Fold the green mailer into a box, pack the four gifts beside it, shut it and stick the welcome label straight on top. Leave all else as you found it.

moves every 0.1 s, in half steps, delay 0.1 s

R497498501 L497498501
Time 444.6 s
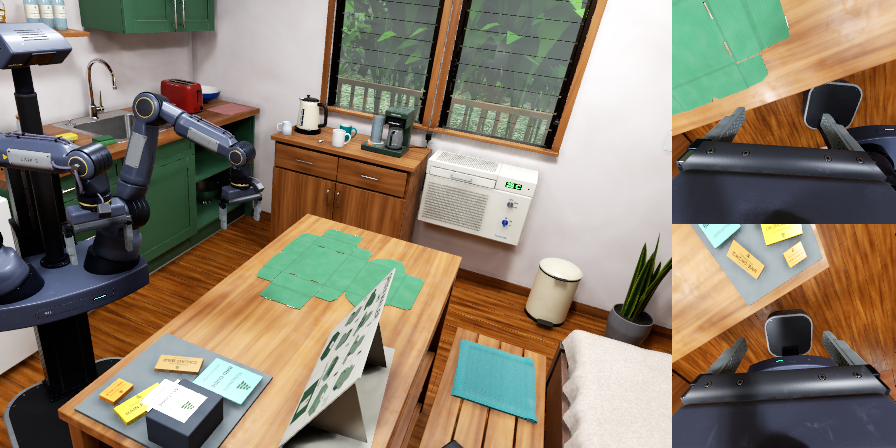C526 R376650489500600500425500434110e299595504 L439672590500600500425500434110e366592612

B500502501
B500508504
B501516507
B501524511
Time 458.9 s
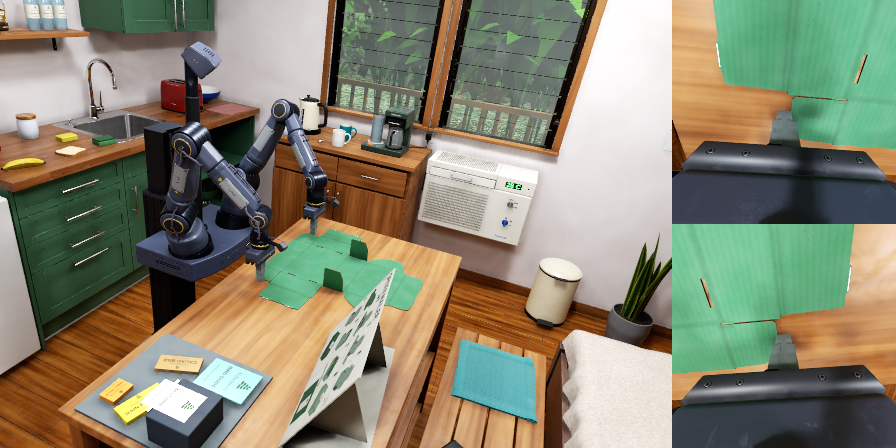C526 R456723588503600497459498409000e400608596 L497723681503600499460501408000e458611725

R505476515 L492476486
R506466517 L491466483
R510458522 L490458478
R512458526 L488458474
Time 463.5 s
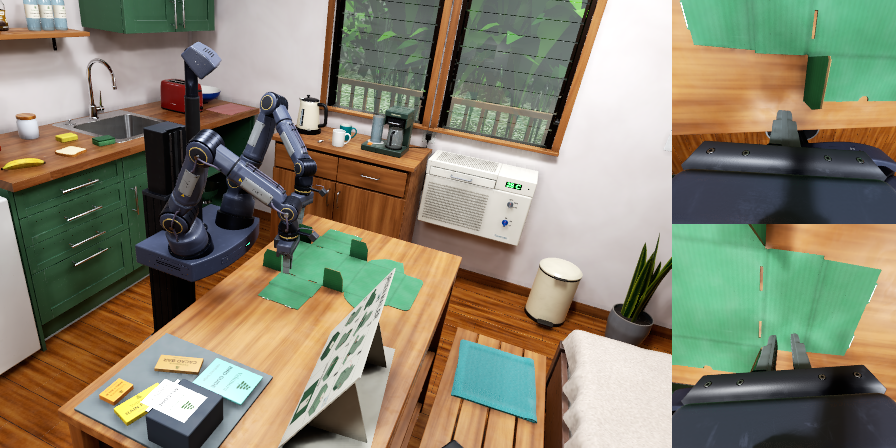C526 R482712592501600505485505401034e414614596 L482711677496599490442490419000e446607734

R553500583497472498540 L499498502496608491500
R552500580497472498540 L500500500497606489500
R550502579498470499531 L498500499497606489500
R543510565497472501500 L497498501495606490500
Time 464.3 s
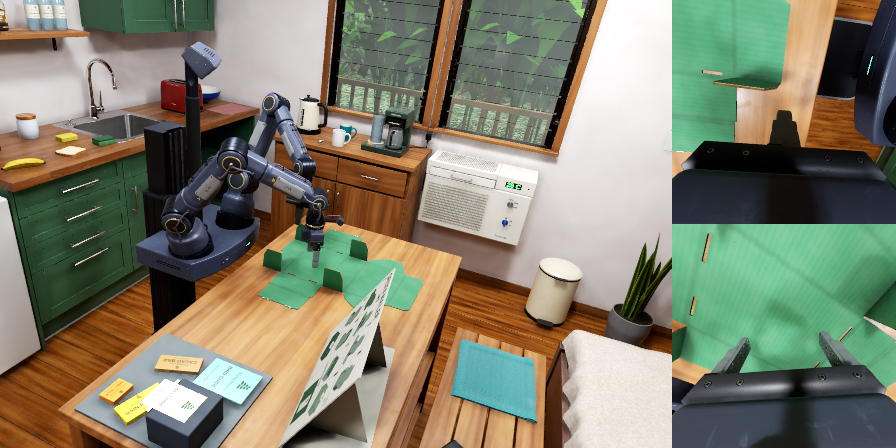C526 R499718618500600501524501403101e432622605 L479712676496599490408500540000e448608735

R497526498 L472516453
R498524499 L487508467
R497528501 L494502487
R497528501
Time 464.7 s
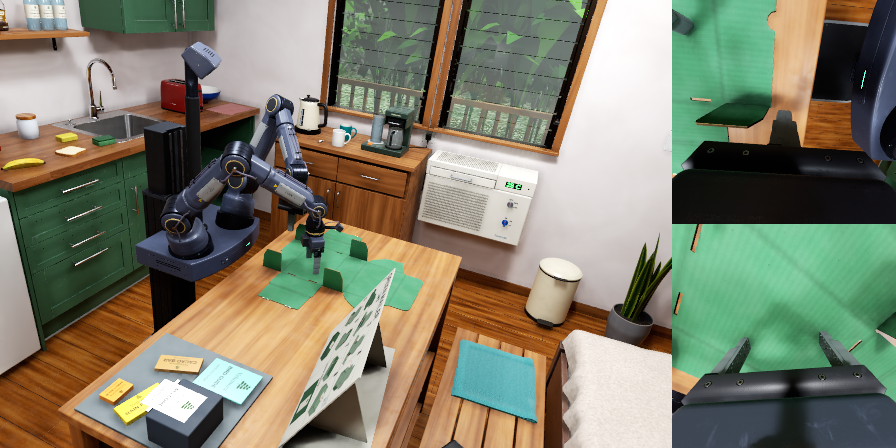C526 R499722618501600501527500404100e433623605 L474715669496599491409500541000e452609731

hold
hold
hold
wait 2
L503498499
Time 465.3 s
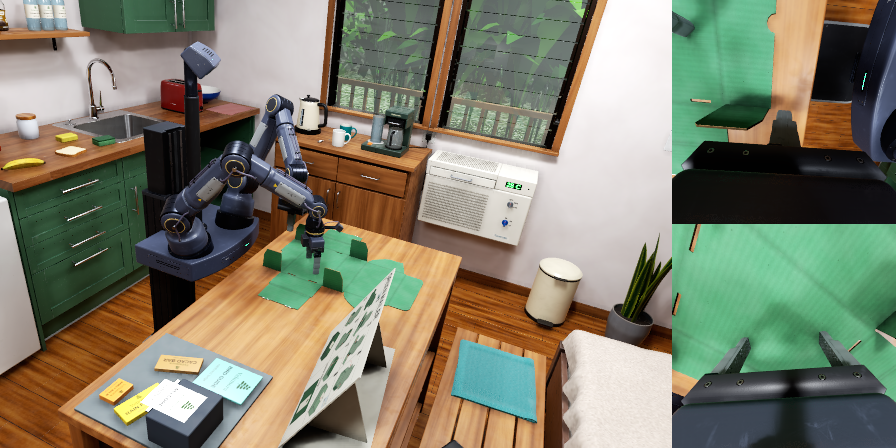C526 R499723618501600500527500404100e433623605 L474715669496599490408500540000e452609731

hold
hold
L501500498
hold
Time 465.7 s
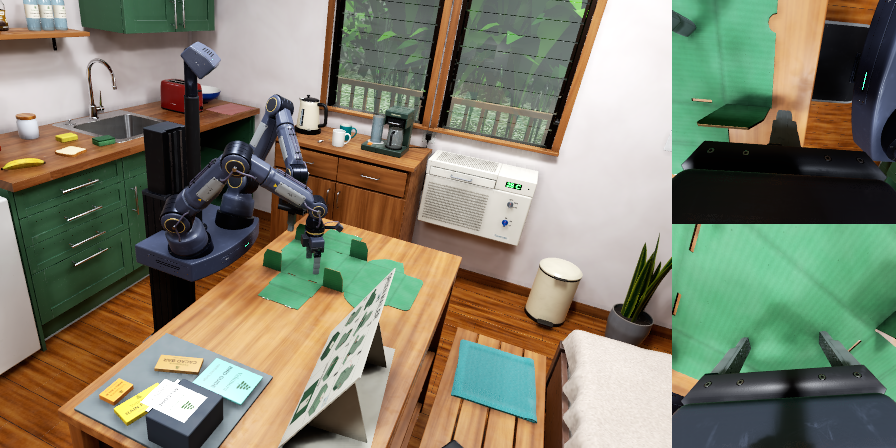C526 R499723618501600500527500404100e433623605 L475715669496599490408500540000e452609731

hold
R496528500 L512498496
R494530499 L525496489
L529478487
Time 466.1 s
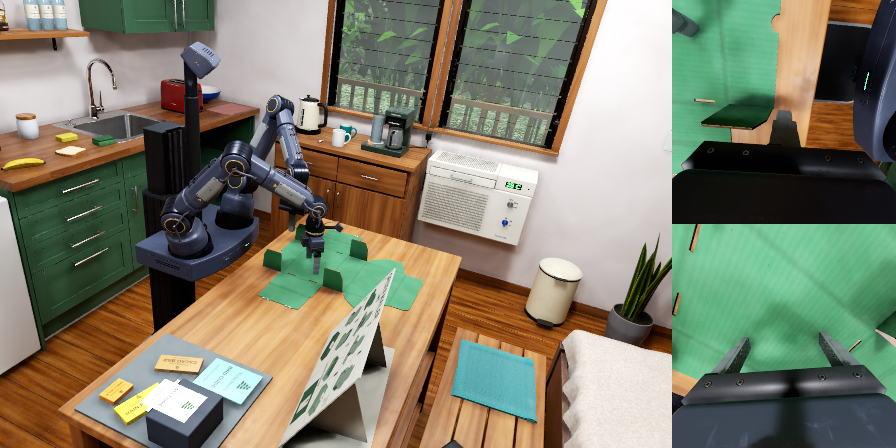C526 R499723618502600500527500404100e433623605 L477715668496599490408500540000e454610730

L530458485
L537448480
L549450476
L562458470
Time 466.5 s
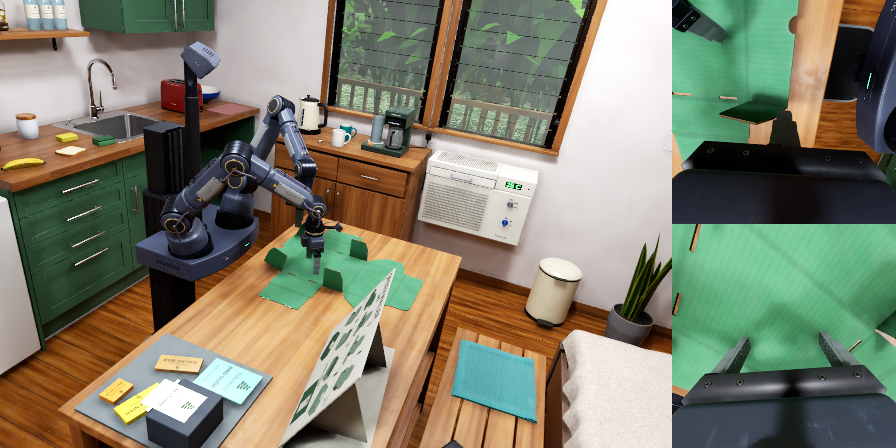C526 R499723618502600500527500404100e433623605 L485706665495599491408499540000e454610730

L566470467
L569484467
L565496469
L559508472
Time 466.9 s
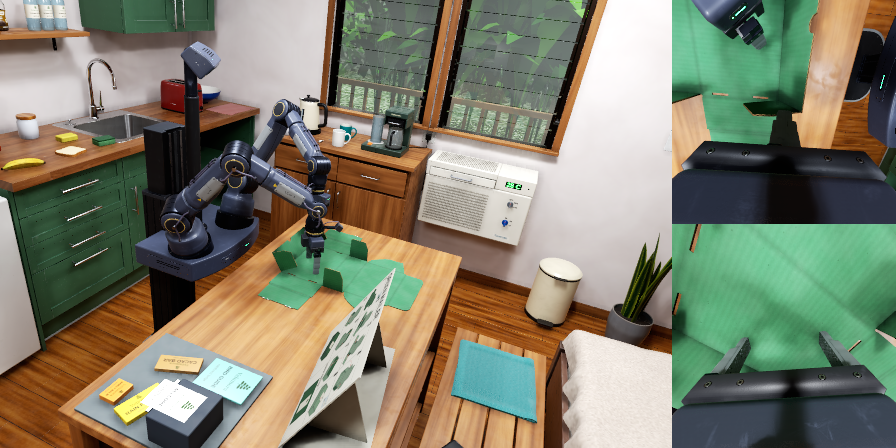C526 R499723618502600500527500404100e433623605 L498702659495599491409499540000e462613725

L549514476
L539518481
L526516488
L513510494
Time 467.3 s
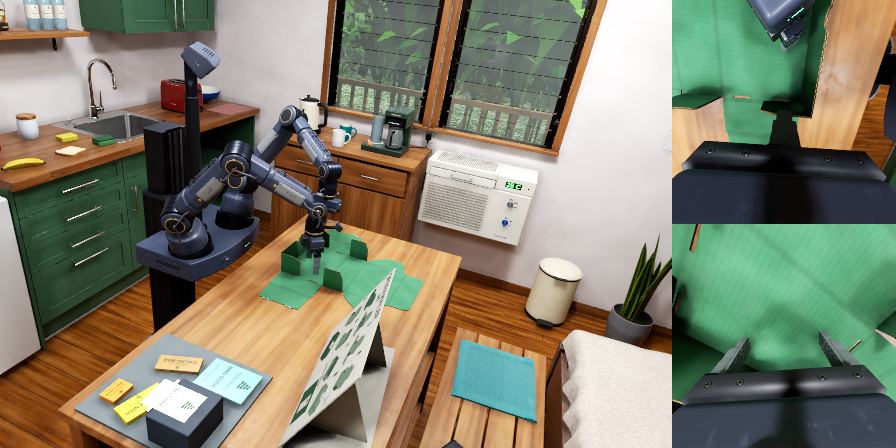C526 R499723618502600500527500404100e433623605 L506705655495599491409500540000e468617720

L504506498
hold
hold
R495488501
R495446501
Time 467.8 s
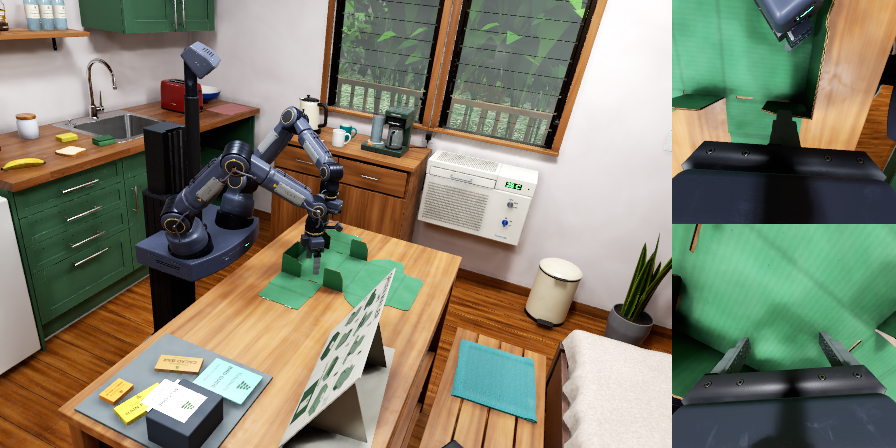C526 R499722618501600500527500404101e433623605 L507705655495599490409500540000e469617720

R492408505
R483396509
R464416518
R445438525
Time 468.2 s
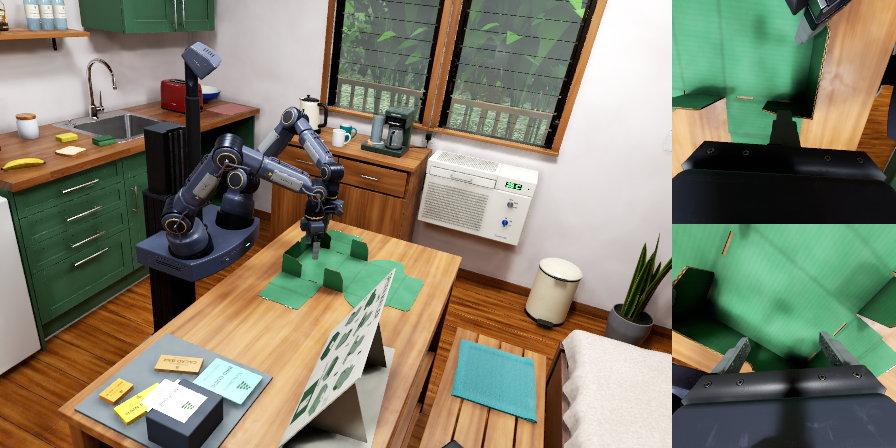C526 R495703620501600501527501404101e423616605 L507705654496599490408500540000e468617720

R434482528
R437520527
R465558516
R493578503
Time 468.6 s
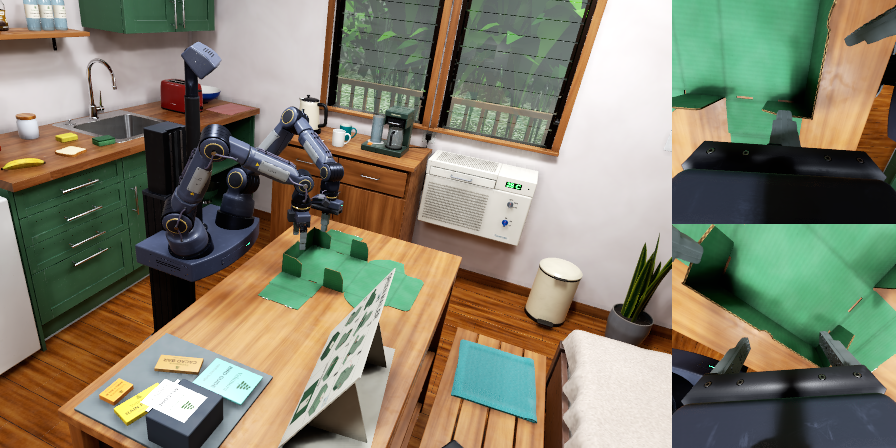C526 R484705625501600501527501404101e416612605 L507705655496599490408500540000e468617720

R510584495
R516572493
R511548493
R505532496
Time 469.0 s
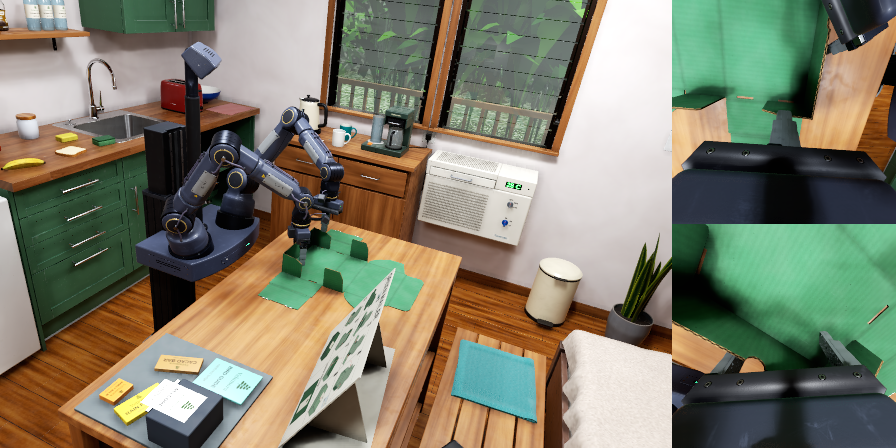C526 R487721624500600502527501404101e425617605 L507705654496599490408500540000e468617720

R501526498
R500528500
R498528499
hold
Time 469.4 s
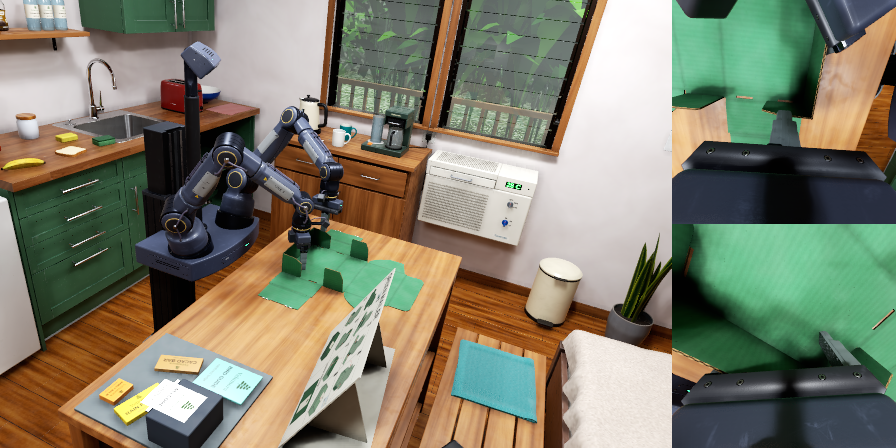C526 R487723624502600499527498404100e426617607 L507705655496599490408500540000e469617720

hold
hold
R496528502 L497488501
R495528501 L504472498500500500540
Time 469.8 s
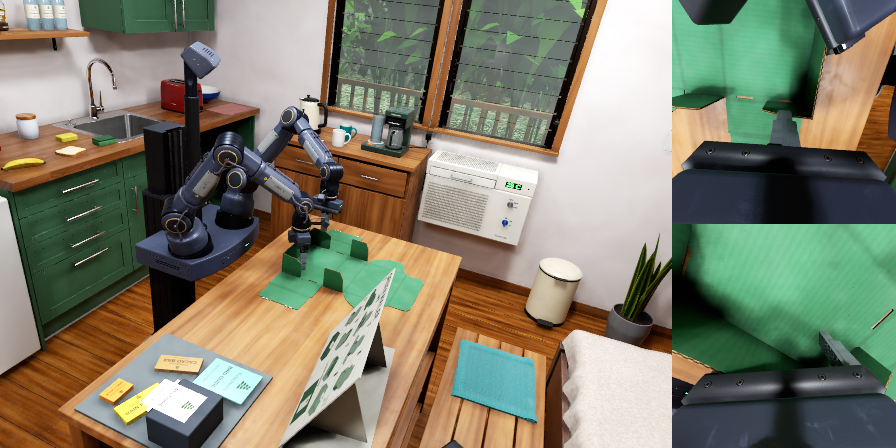C526 R487723624502600498527498404100e426617607 L507704655496599490408500540000e468617720

L541472478500500500540
R495530501 L578484463500500500540
L599490455500500500540
L602490454500500500540
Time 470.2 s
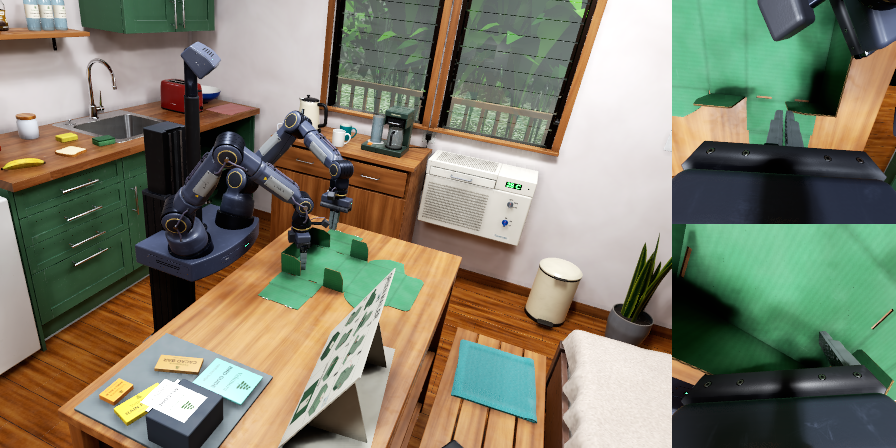C526 R487723624502600498527498404100e426617607 L521700649496599490408500540018e475623713

L601498453500500500540
L591510457501500498540
L565534469501500498540
L539556481498500499539
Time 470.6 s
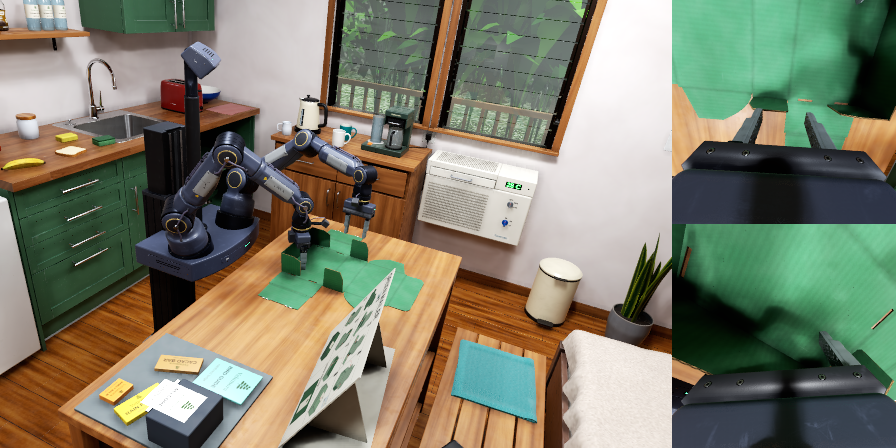C526 R487723624502600498527498404100e426617607 L539702640495599491409499540075e486637699

L519570492498500499500
L505570499
L498544499
hold
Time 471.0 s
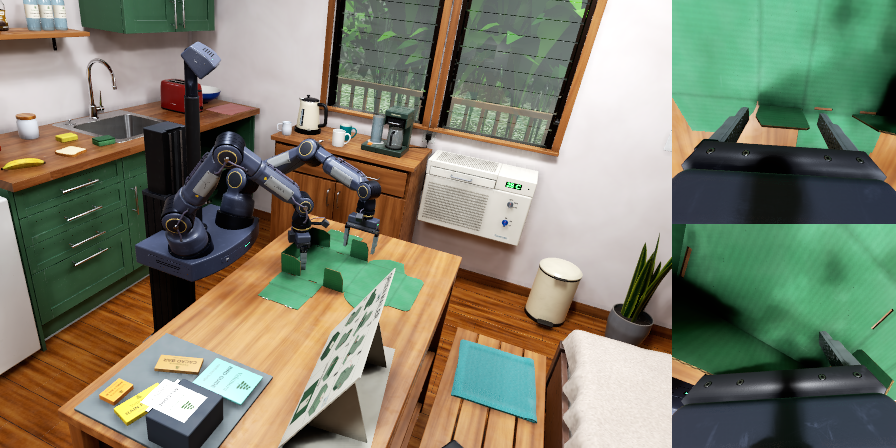C526 R487723624502600498527498404100e426617607 L541715639495599490409500540100e489642698

hold
hold
L488498504502500504500
L479496508504500505500
L478484510502500504500
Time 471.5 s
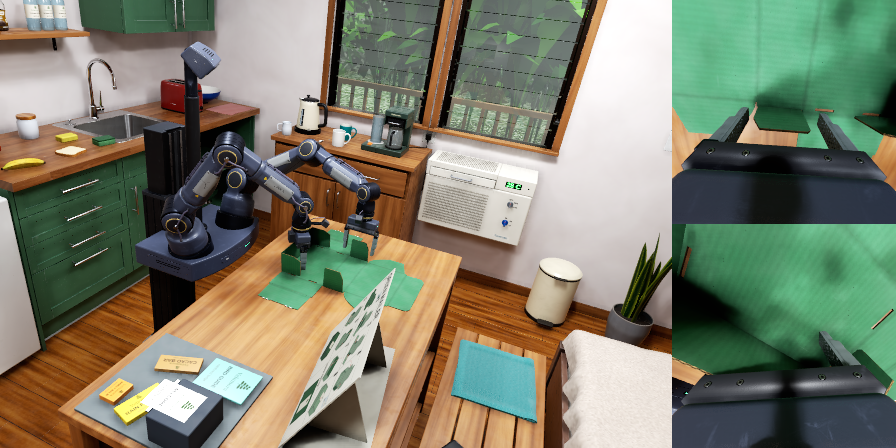C526 R487723624502600498527498404100e426617607 L540715640494599491409498540100e488641699

L481470508
L475462511
L467460513e485470526
L456464518
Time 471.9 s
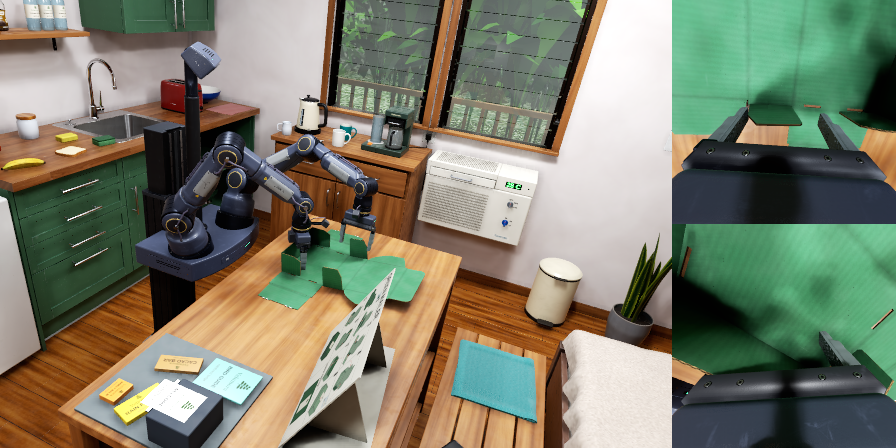C526 R487723624502600498527498404100e426617607 L536709642494599491408499540101e485635703

L450468521502502504500
L447476522
L447484522502500504460
L463496515501500505460
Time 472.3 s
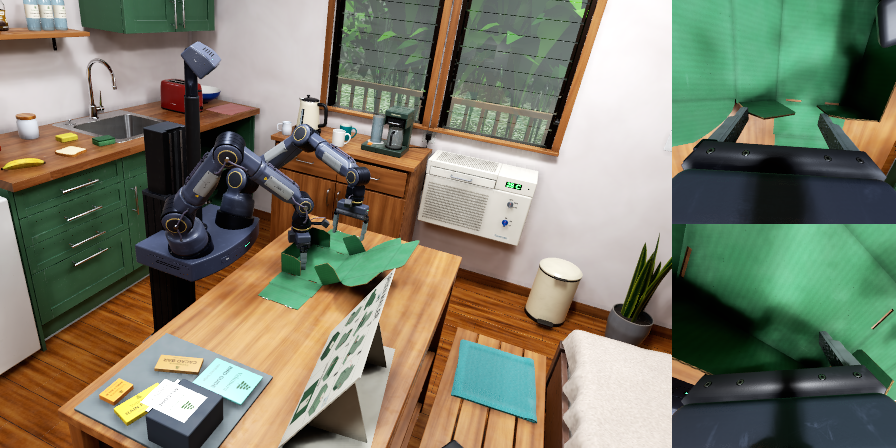C526 R487723624502600498527498404100e426617607 L528702645495599491409499541101e480627710

L483502506501500505460
hold
L495504501502500504460
hold
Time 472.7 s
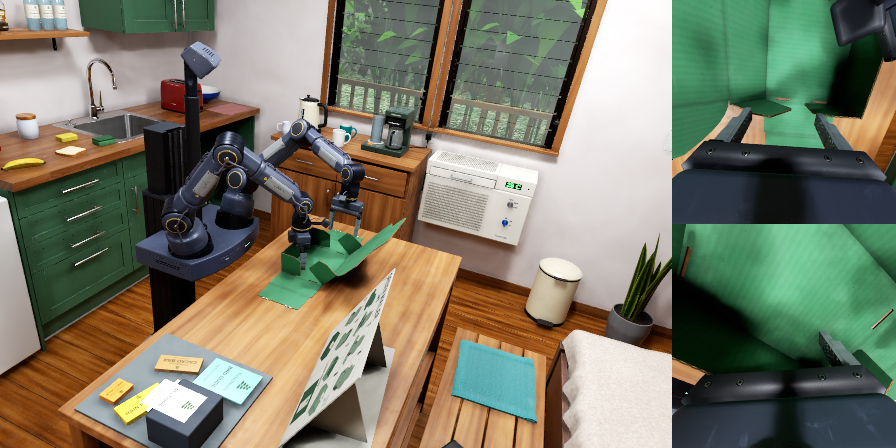C526 R487723624502600498527498404100e426617607 L525701647494599491409498540076e479627711

hold
hold
L495506501
L481506508503502507500
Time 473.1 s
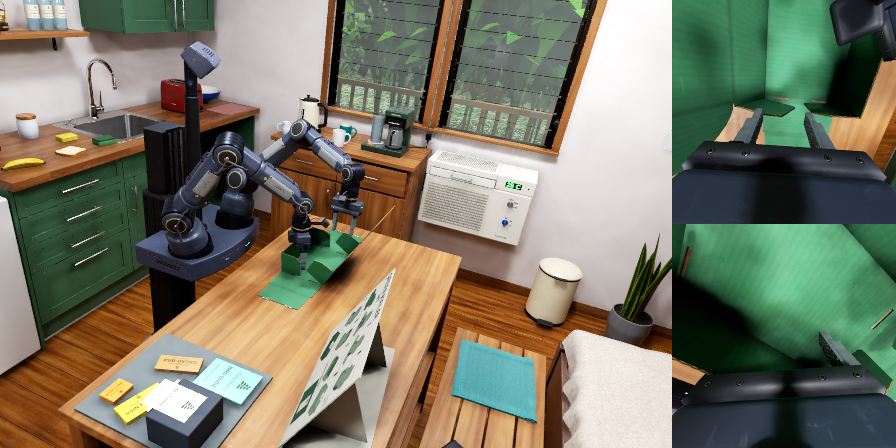C526 R487723624502600498527498404100e426617607 L525701647494599491409498540059e479627710

L467510513504502509500
L463514515
L466516514502500504500
L471514513502500501500
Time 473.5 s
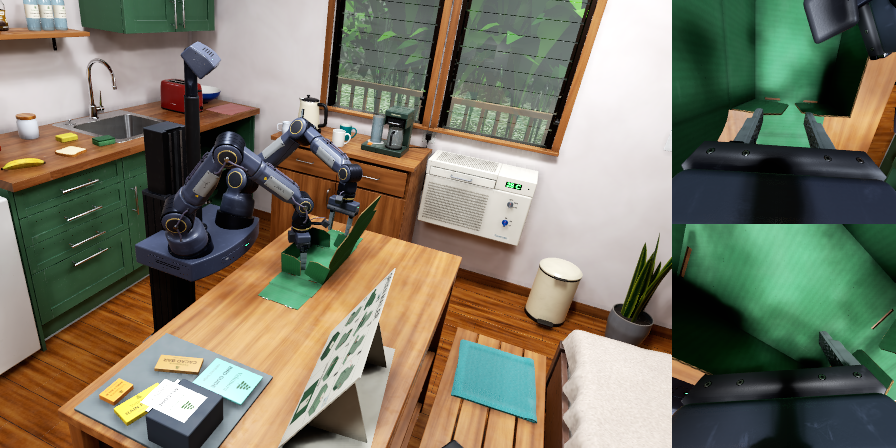C526 R487723624502600498527498404100e426617607 L519702649491599492409495541059e477624713

L477514512501500498500
L487512506499500495500
L493510503496498491489
L496510500495500492500
